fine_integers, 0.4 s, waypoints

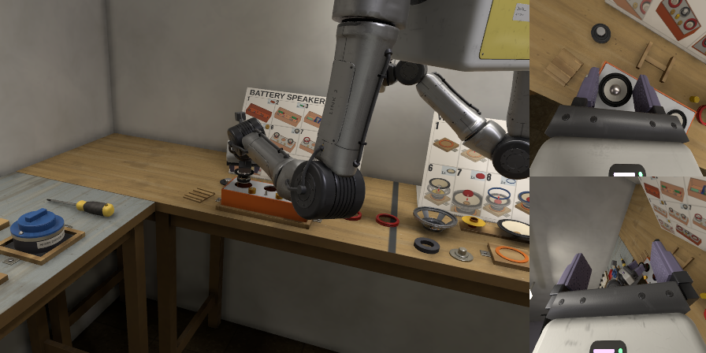R 410 -71 362, 83 52 -21, 12 -54 -83, 94. L 463 204 118, 64 -35 -68, -48 -88 0, 54. Base. Camera -474 742 519, 78 -50 -37, -52 -85 7
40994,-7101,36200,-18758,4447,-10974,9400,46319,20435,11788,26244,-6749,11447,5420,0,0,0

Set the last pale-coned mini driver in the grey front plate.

40996,-7097,36203,-18757,4448,-10974,9400,46322,20462,9753,26243,-6750,11448,4822,15,13,0
